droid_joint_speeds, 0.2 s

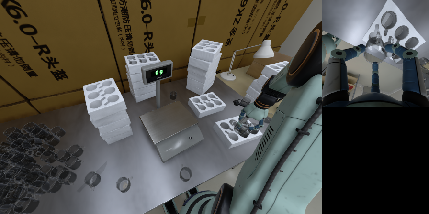R joints 58 18 111 10 47 22, 221 -375 970, -1 1 -100, 5 -100 -1, 53, tips 0 -35 146, 30 17 146, -30 17 146. Torso joints 257. Base. Head -22 47. Camera 47 180 1505, 63 -26 -73, -38 -93 0

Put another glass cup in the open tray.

[-0.04, 0.24, 0.12, 0.06, -0.35, 0.02, 0.73, 0.000, 0.000, 0.000, 0.000, 0.000, 0.000, 0.000, 0.000, 0.000, 0.000, 0.000, 0.000, 0.00, 0.00, 0.00]
